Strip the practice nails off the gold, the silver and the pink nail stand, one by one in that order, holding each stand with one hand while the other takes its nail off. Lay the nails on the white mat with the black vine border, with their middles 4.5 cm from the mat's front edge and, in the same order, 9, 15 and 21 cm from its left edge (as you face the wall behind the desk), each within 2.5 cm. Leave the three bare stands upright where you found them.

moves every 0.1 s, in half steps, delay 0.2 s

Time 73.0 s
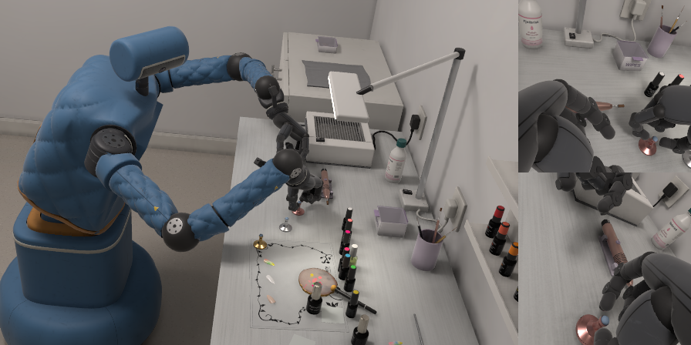C533 R552733574503600505564494577009t517529608i525564609m506544575r487540567e477725528 L544715602485566427403477500016t517476623i526431625m506456575r487460567e504694711

Ri500495500
Ri500495500
Rt500502500i500495500
Rt500502500i500495500
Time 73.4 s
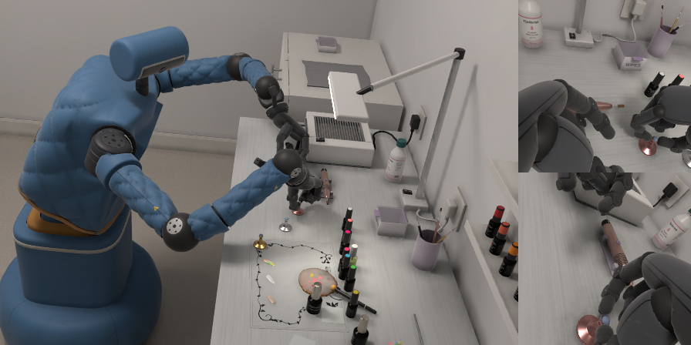C533 R552733574503600505564494577002t518533608i525559609m506544575r487540567e476726528 L544715602485566427403477500016t517476623i526431625m506456575r487460567e504694711

Rt500503500
Rt500500499i500498499
Rt501502498i500497497m500500497r500500497
hold
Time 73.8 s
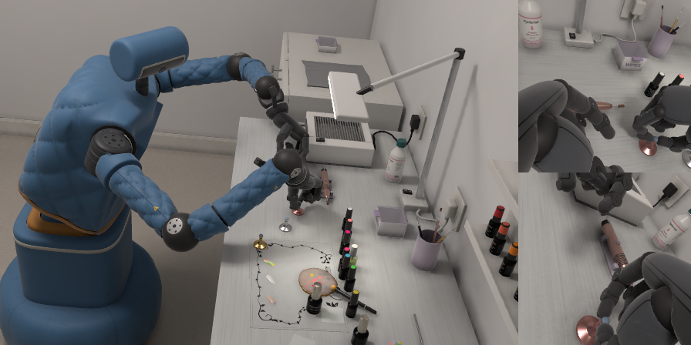C533 R552733574503600505564494577000t517534608i525555610m506544575r487540567e476725528 L544715603485566427403477500016t517476623i526431625m506456575r487460567e504694711

R498496501500502500500t501505498i500496498m500500497r500500497
R503488500500508500500m500500497r500500497
R508480501500516500500m500500497r500500497
R511480501500524500500m500500497r500500497
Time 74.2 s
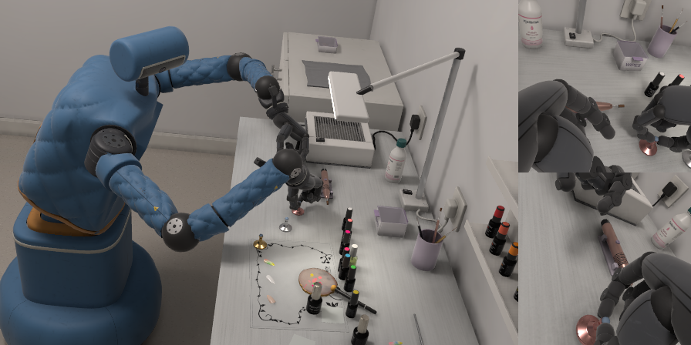C533 R552733574503600505565495576000t517534607i525555609m506544572r487540564e476726528 L544715602485566427403477500016t517476623i526431625m506456575r487460567e504694711

R516486500500532500500m500500497r500500497
R517490499499536498500
R518492500499536498500m500500497r500501498
R518494500502536499500
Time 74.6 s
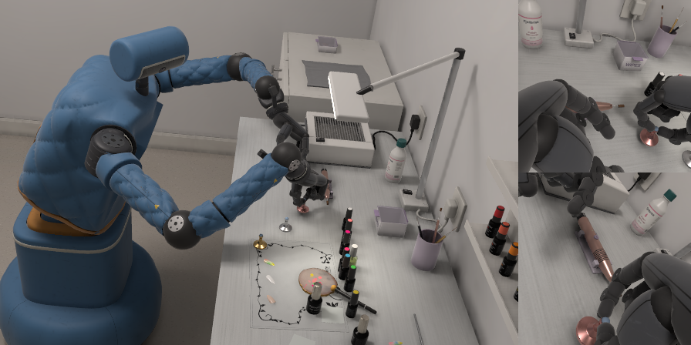C533 R556730573504600504579495561000t517535607i525555609m506544568r487540560e477724528 L544715602485566427403477500016t517476623i526431625m506456575r487460567e504694712

R518496500502536499500
R520496499499536498500
R518496500499536498500e513490512
R517496499500536500500
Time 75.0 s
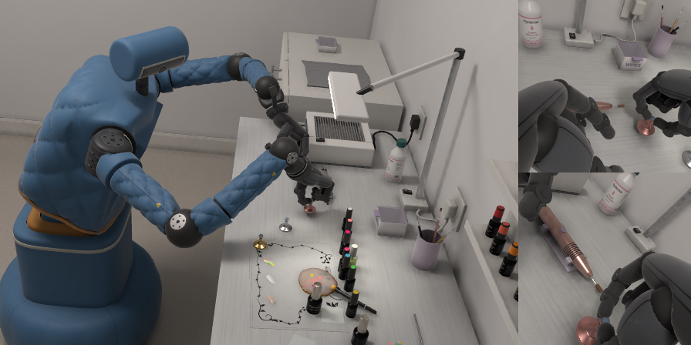C533 R560730573505600503593494537000t517535607i525555609m506544566r487541558e478723529 L544715602485566427403477500016t517476623i526431625m506456575r487460567e504694711

R519496497500536500500
R520500499500536500500
R518500500499536498500
R517500499499536498500
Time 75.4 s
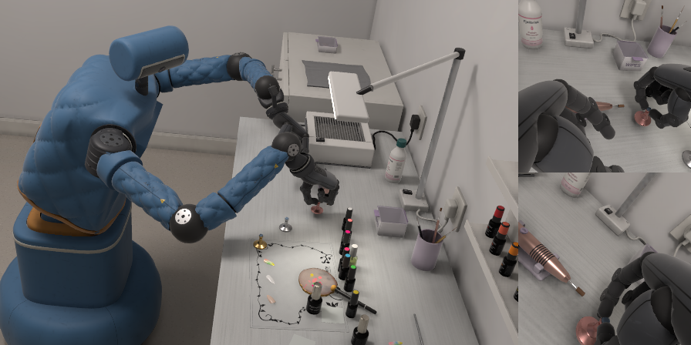C533 R565730572505600502599494514000t517535607i525555609m506544566r487541558e481721531 L544715602485566427403477500016t517476623i526431625m506456575r487460567e504694711

R516502500500534500500
R513510500498526501500
R508512501497516500500
R503508500
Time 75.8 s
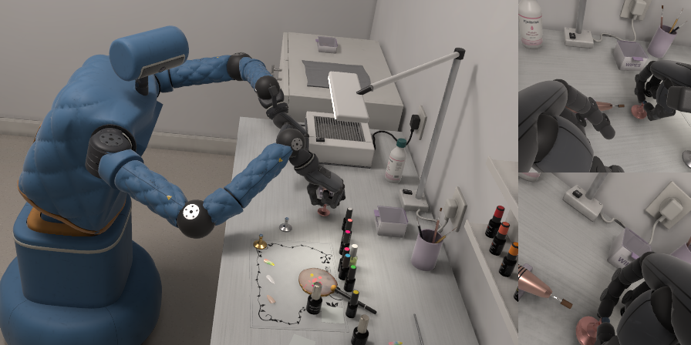C533 R569731571506600500599495484000t517535607i525555609m506544566r487541558e484721535 L544715602485566427403477500016t517476623i526431625m506456575r487460567e504694711

hold
hold
Rt501503499r500501500
Rt500501500i500499500
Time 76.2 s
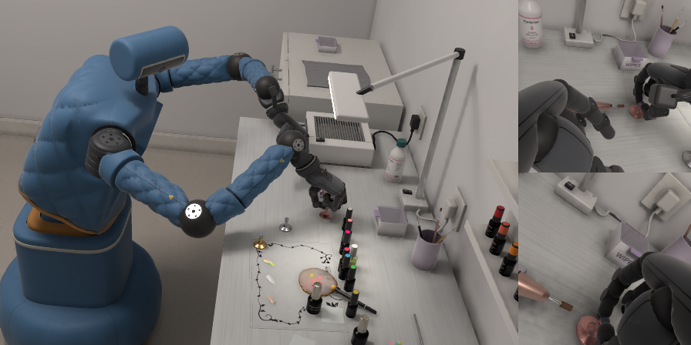C533 R570733571506600499598494480000t517535607i525555609m506544566r487541558e485722537 L544715602485566427403477500016t517476623i526431625m506456575r487460567e504694711

Rt500499500i500501500r500499500
Rt500499500r500499500
Rt500498500i500502500
Rt500497500i500503500
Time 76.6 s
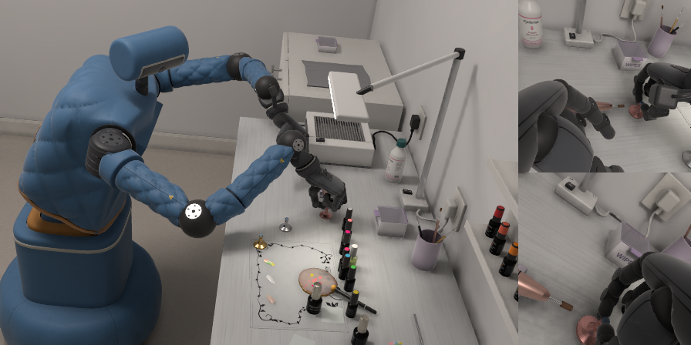C533 R570733571506600499598494480000t517534608i525556609m506544566r487541558e485722537 L544715602485566427403477500016t517476623i526431625m506456575r487460567e504694711

Rt501494500i501508500m500500501r500500501
Rm500500505r500499504
Rt500498500m500500506r500499506
Rm500500506r500500506
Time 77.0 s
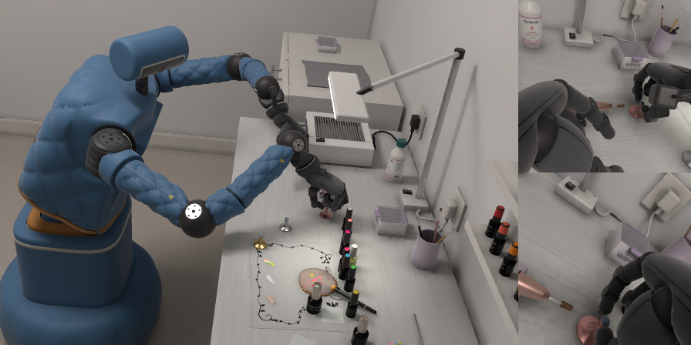C533 R570733571506600499598494480007t517529607i525561609m506544566r487541559e485722537 L544715602485566427403477500016t517476623i526431625m506456575r487460567e504694711

Rm500500505r500500504
hold
Rr500500501
Rr500500501
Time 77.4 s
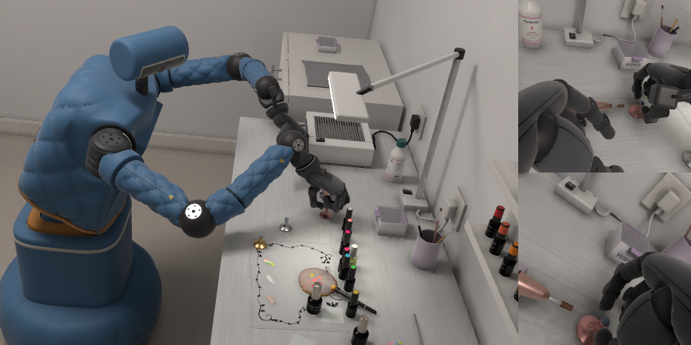C533 R570733571506600499598494480009t517528608i526564609m506544574r487540566e485722537 L544715602485566427403477500016t517476623i526431625m506456575r487460567e504694711

R497494503
R496480501
R493466501
R482452494
R470444486
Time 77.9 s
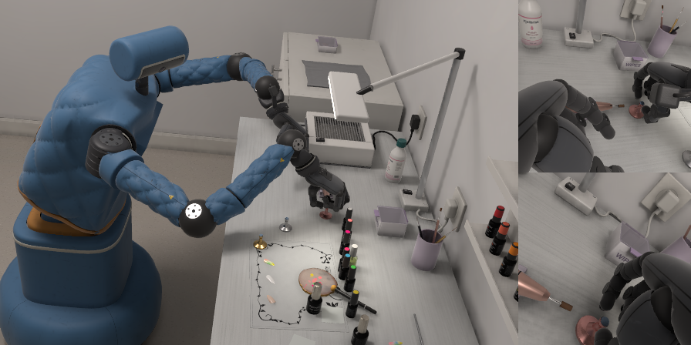C533 R570732571506600499598494480009t517528608i526564609m506544575r487540567e485721537 L544715602485566427403477500016t517476623i526431625m506456575r487460567e504694711

R454436476
R443434470e478472471
R439434468
R437438469501500502500
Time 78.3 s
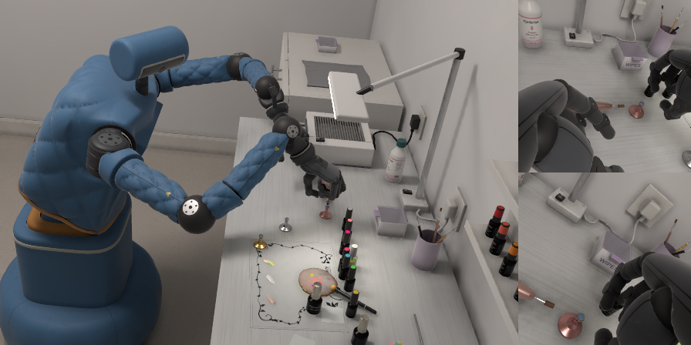C533 R564721568506600499598494480009t517528608i526564609m506544575r487540567e484716534 L544715602485566427403477500016t517476623i526431625m506456575r487460567e504694711

R445448475
R458460478
R477476488
hold
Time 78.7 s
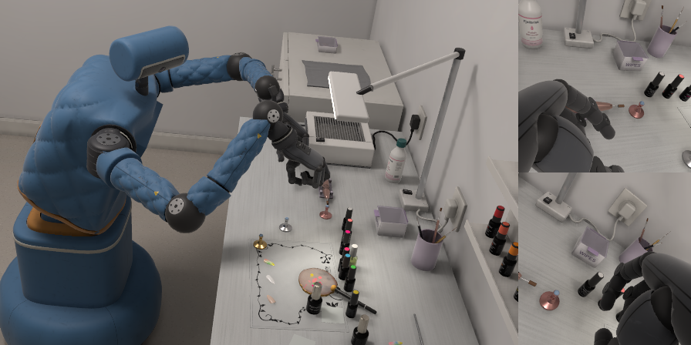C533 R551709561506600499598494480009t517528608i526564609m506544575r487540567e478711528 L544715602485566427403477500016t517476623i526431625m506456575r487460567e504694712

hold
hold
R497496503 L497496503
hold
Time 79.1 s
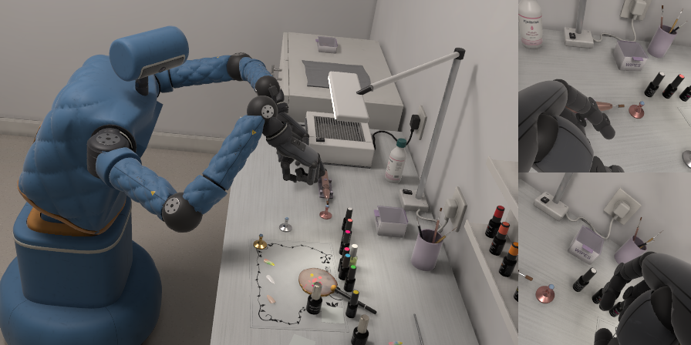C533 R549706559505600499598495480009t517529608i526564609m506544575r487540567e477710527 L544715603485566427403477500016t517476623i526431625m506456575r487460567e504694711

hold
hold
hold
hold
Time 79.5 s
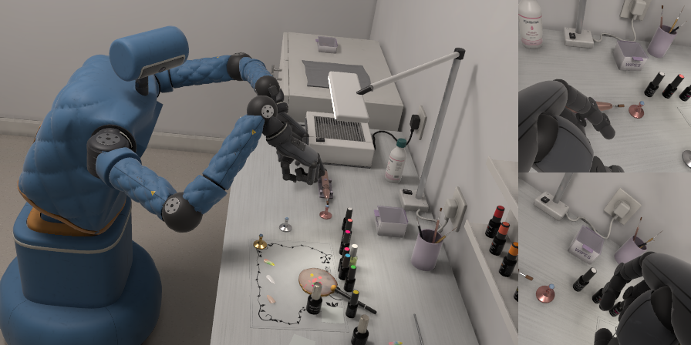C533 R549706559505600499598495480009t517529608i526564609m506544575r487540567e477710527 L544715603485566427403477500016t517476623i526431625m506456575r487460567e504694712

hold
hold
hold
hold
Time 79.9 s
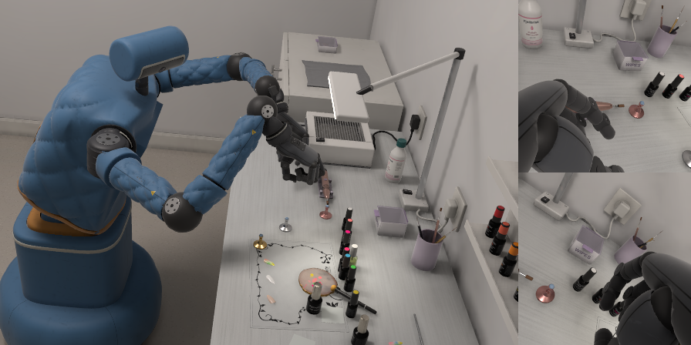C533 R549706559505600499598495480009t517529608i526564609m506544575r487540567e477710527 L544715603485566427403477500016t517476623i526431625m506456575r487460567e504694712

done
